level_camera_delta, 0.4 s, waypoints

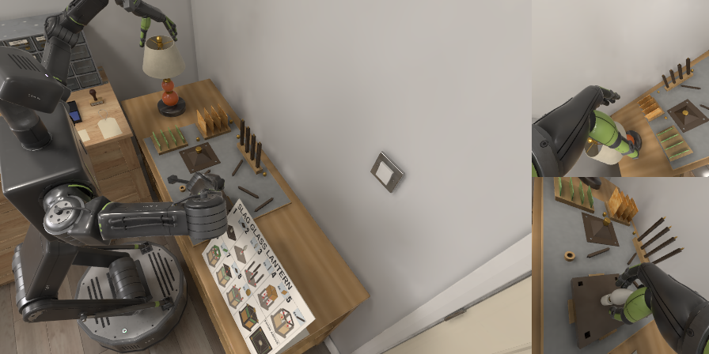R -134 1023 705, 2 100 -3, 20 3 98, 41, tips 15 19 125, 24 75 125, 6 75 126, -10 40 66, -21 39 59. L -332 631 1090, 0 100 0, -87 0 -50, 96, tips 15 12 123, 21 -106 124, 4 -106 125, -13 -107 122, -28 -104 102. Base. Camera 1130, 6 78 62, 100 -8 0

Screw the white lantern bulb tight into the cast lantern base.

R502499502500478502501t499500500i500501500m500500500r500500500l500500500 L500500501
